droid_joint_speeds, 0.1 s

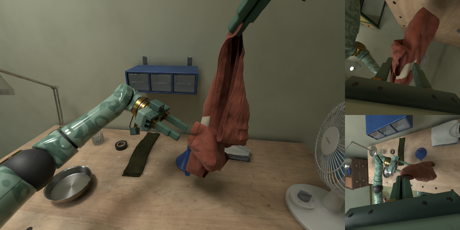R joints 130 20 -64 69 -118 123 11, 501 -61 1410, 36 45 -82, 21 -89 -40, 3. L joints 80 25 -54 67 164 -104 -30, 530 44 1149, -33 -89 -33, 94 -32 -10, 50. Torso joints 326. Base. Head 8 27. Camera 161 13 1392, 88 13 -46, 14 -99 0

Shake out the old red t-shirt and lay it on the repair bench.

[0.01, 0.00, 0.00, -0.01, 0.00, 0.00, -0.01, 0.95, -0.02, -0.44, 0.46, -0.58, -0.06, -0.73, 0.38, 0.55, -0.003, 0.000, 0.000, 0.00, 0.00, 0.00]
